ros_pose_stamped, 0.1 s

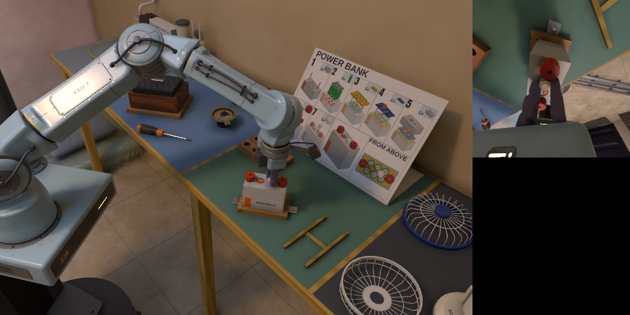R 637 195 103, 0 0 -100, 44 -90 0, 17. Base. Camera 706 -486 725, -18 76 -63, 97 23 0
pose: {position: {x: 0.6368, y: 0.1949, z: 0.1026}, orientation: {x: 0.974, y: 0.226, z: 0.000, w: 0.002}}
gripper: {position: 0.0170}
base: {forward: 0.0000, left: 0.0000, turn_left: 0.000}

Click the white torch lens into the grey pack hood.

pose: {position: {x: 0.6368, y: 0.1949, z: 0.1066}, orientation: {x: 0.974, y: 0.226, z: 0.000, w: 0.002}}
gripper: {position: 0.0074}
base: {forward: 0.0000, left: -0.0001, turn_left: 0.000}
